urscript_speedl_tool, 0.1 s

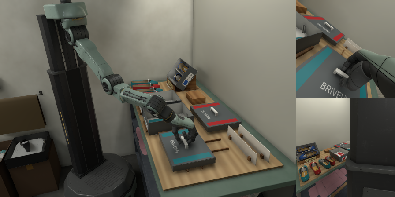R 132 686 979, 4 100 0, 99 -4 16, 27, tips 19 33 149, 31 78 150, 9 79 150, -13 48 79. Base. Camera 767, -3 41 91, 100 7 0

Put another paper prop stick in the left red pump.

speedl(in_tool([-0.002, 0.004, -0.068, 0.00, 0.00, 0.00]), a=5)
rq_move(197)
set_thumb([0.000, 0.000, 0.000])
set_index([0.000, 0.000, 0.000])
set_middle([0.000, 0.000, 0.000])
set_ring([0.000, 0.000, 0.000])
set_base([0.000, 0.000, 0.00])
